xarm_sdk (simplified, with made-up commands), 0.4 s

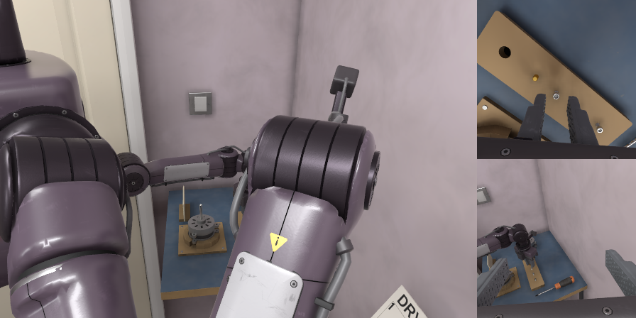R 428 -247 504, 70 63 -33, 66 -75 -3, 110. L 619 160 64, 1 1 -100, 13 -99 -1, 24. Base. Camera 48 -554 707, 54 73 -42, 81 -59 1
right.set_servo_cartesian([428.3, -247.4, 503.9, -175.3, -70.4, 37.2])
right.set_gripper_position(850)
left.set_servo_cartesian([619.4, 159.5, 63.9, -179.4, -0.9, 7.3])
left.set_gripper_position(187)
base.move(0.0, 0.0, 0.0)

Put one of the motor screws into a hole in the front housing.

right.set_servo_cartesian([427.0, -247.2, 504.1, -175.5, -70.5, 37.3])
left.set_servo_cartesian([623.7, 161.1, 38.4, -179.7, 0.1, 6.9])
base.move(0.1, -0.1, 0.0)
